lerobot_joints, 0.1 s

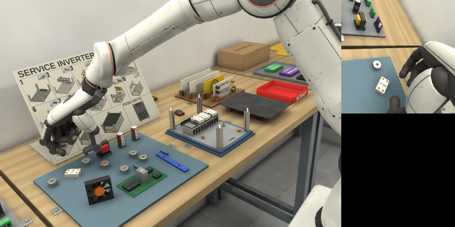R joints -10 29 90 22 37 -59, 729 201 48, 0 0 -100, 79 61 0, 28, tips 23 32 155, 23 101 157, 9 62 106, -14 57 94, -30 56 85. Torso joints 445. Base. Camera 9 607 512, 60 -68 -42, -77 -63 -7
{"j1.pos": -10.1, "j2.pos": 28.6, "j3.pos": 89.5, "j4.pos": 21.7, "j5.pos": 37.2, "j6.pos": -59.4, "grip.pos": 21, "thumb_x.pos": 23.1, "thumb_y.pos": 32.1, "thumb_z.pos": 155.0, "index_x.pos": 23.2, "index_y.pos": 100.7, "index_z.pos": 156.6, "middle_x.pos": 8.9, "middle_y.pos": 62.1, "middle_z.pos": 105.7, "ring_x.pos": -13.8, "ring_y.pos": 56.8, "ring_z.pos": 93.8, "little_x.pos": -30.0, "little_y.pos": 55.6, "little_z.pos": 84.7, "t1.pos": 444.7, "forward.pos": 0.0, "left.pos": 0.0, "turn_left.pos": 0.0}

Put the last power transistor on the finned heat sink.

{"j1.pos": -10.6, "j2.pos": 28.9, "j3.pos": 89.9, "j4.pos": 22.3, "j5.pos": 36.1, "j6.pos": -59.2, "grip.pos": 20, "thumb_x.pos": 23.0, "thumb_y.pos": 32.1, "thumb_z.pos": 155.1, "index_x.pos": 23.2, "index_y.pos": 100.3, "index_z.pos": 156.1, "middle_x.pos": 8.8, "middle_y.pos": 62.1, "middle_z.pos": 105.3, "ring_x.pos": -13.8, "ring_y.pos": 57.1, "ring_z.pos": 93.4, "little_x.pos": -29.7, "little_y.pos": 55.7, "little_z.pos": 84.9, "t1.pos": 444.6, "forward.pos": -0.1, "left.pos": -0.1, "turn_left.pos": 0.0}
